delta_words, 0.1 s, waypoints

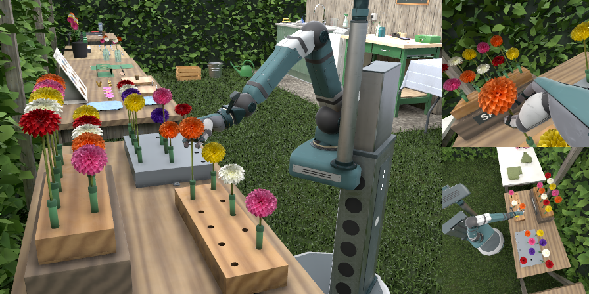R -79 410 1170, -22 41 -89, -96 5 26, 8, tips 15 30 125, 15 64 126, 6 43 72. Base. Camera 581, 0 34 94, 100 -1 0

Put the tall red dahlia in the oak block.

R right 7 up 10 away 41 cw 1 open 3t500498500i500502499m500500501 B500500500
